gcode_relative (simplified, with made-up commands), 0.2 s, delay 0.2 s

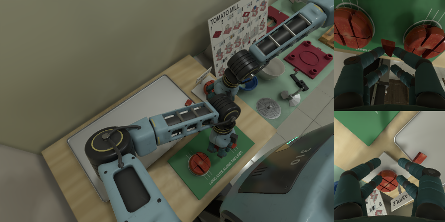R 355 -166 956, 8 0 -100, 61 79 5, 29, tips 19 -22 131, 19 23 131, -19 22 131, -19 -22 131. L 189 -47 937, -37 -2 -93, 24 -97 -7, 13, tips 18 13 131, 19 -16 132, -19 -10 130, -19 10 130. Base. Camera 198 206 1554, 34 -26 -90, -57 -82 2

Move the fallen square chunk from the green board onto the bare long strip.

T1 G91 G1 X8.7 Y6.1 Z-0.9 A-0.3 B0.8 C-4.7 S28.3
T2 G91 G1 X-0.9 Y-9.1 Z-0.5 A-0.1 B0.5 C-0.1 S0.0
